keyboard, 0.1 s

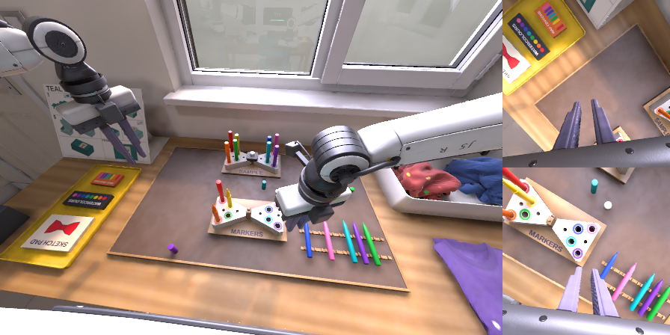R 111 413 187, -3 100 7, 96 1 27, 18. L -322 319 343, 1 100 0, 58 -1 81, 21. Base. Camera 529, 0 73 68, 100 0 0

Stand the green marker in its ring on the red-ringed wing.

R> d16 s2 k3 e2 l1
